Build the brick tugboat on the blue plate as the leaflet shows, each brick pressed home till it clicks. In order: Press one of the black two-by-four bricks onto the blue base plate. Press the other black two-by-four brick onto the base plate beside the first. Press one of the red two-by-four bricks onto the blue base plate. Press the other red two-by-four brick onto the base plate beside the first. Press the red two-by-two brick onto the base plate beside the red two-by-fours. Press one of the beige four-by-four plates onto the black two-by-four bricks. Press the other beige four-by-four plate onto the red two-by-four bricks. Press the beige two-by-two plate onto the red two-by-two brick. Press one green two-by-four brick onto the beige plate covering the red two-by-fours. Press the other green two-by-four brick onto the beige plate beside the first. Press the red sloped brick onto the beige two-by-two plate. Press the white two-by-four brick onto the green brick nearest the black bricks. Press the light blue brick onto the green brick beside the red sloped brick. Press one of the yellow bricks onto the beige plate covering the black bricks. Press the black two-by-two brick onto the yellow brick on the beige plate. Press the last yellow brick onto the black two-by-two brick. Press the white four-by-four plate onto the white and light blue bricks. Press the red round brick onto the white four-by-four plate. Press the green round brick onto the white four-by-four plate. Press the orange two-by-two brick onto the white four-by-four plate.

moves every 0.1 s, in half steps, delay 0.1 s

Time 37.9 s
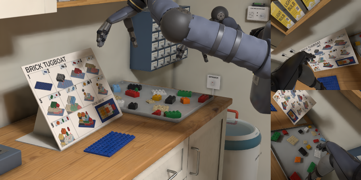C516 R565601734500600500401500512096t515488623i521606624m504606625r487607622l472604602e643610732 L488568633500600500599500488096t515512623i521394624m504394625r487393622l472396602e531542554

hold
Rm500498500
Ri498500500m500481499r500489501l500498501
Ri496500500m500456485r500458494l502476507
Ri495500500m502444462r502436467l506446496
Ri496500500m502457456r503447447l507438468
Rm502480467r502475452l504460454
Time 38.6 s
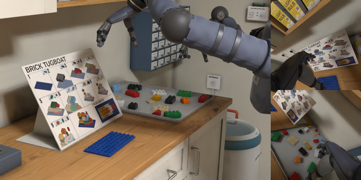C516 R565601734500600500401500512077t515488623i517605624m505554601r488552605l475565606e643610732 L488568633500600500599500488096t515512623i521394624m504394625r487393622l472396602e531542554

hold
Rm500498493l501500485
Rt500501500i500497501m500500495r500500497l501500494
Rt500509501i500486501l501500496 L503500479
Rt500512501i500484499e508492502 L507500448
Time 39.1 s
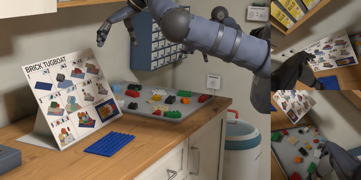C516 R565601734500600500401500512067t515490623i515601625m506543574r490540566l479539561e643610732 L488568632500600500599500488096t515512623i521394624m504394625r487393622l472396602e531542552

Rt500514500i500486496 L512500419
Rt500512494i500488485 L516498399
Rt500513487i500495492 L518498391
Rt500510485i500497492 L521500392
Rt500508494i500498498 L523500395
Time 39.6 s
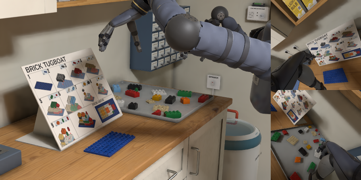C516 R565601734500600500401500512036t516512613i515582614m506543574r490540566l479539560e644609733 L492568606500600500599500488096t515512623i521394624m504394625r487393622l472396602e534544527

Rt500507502i501489493m500500498r500501498l500500498 L526500396
Rt500501498i500498497m501500500r500500501l501500500 L527500395
Rt500503496i500498500m500500499r501500500l500500499 L530498395
Rt501507494i501496499m500500497r500500498l500501498 L533498396
Rt500498498i500502500m500500501r500500501l500500501 L536500396
